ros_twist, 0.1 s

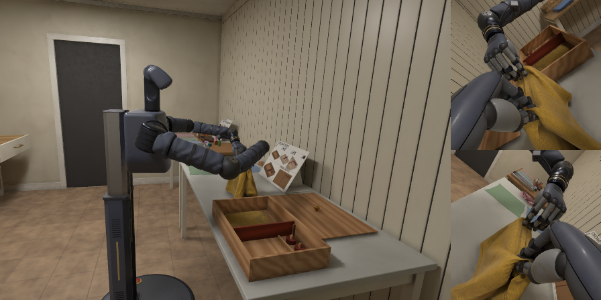R 539 125 203, -5 34 -94, -14 93 34, 0, tips 15 39 125, 21 53 126, 3 49 126, -13 47 122, -27 49 109. L 517 258 203, 5 -34 -94, -15 93 -34, 0, tips 16 -40 125, 22 -54 127, 3 -48 126, -13 -47 122, -28 -49 109. Base. Camera 211 -1288 605, 14 97 -21, 99 -14 4

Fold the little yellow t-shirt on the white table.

right_twist: {linear: {x: 0.000, y: 0.000, z: 0.000}, angular: {x: 0.00, y: 0.00, z: 0.00}}
right_gripper: {position: 0.000}
right_thumb: {thumb_x: 0.000, thumb_y: 0.000, thumb_z: 0.000}
right_index: {index_x: 0.000, index_y: 0.000, index_z: 0.000}
right_middle: {middle_x: 0.000, middle_y: 0.000, middle_z: 0.000}
right_ring: {ring_x: 0.000, ring_y: 0.000, ring_z: 0.000}
right_little: {little_x: 0.000, little_y: 0.000, little_z: 0.000}
left_twist: {linear: {x: 0.000, y: 0.000, z: 0.000}, angular: {x: 0.00, y: 0.00, z: 0.00}}
left_gripper: {position: 0.000}
left_thumb: {thumb_x: 0.000, thumb_y: 0.000, thumb_z: 0.000}
left_index: {index_x: 0.000, index_y: 0.000, index_z: 0.000}
left_middle: {middle_x: 0.000, middle_y: 0.000, middle_z: 0.000}
left_ring: {ring_x: 0.000, ring_y: 0.000, ring_z: 0.000}
left_little: {little_x: 0.000, little_y: 0.000, little_z: 0.000}
cmd_vel: {linear: {x: 0.000, y: 0.000}, angular: {z: 0.00}}
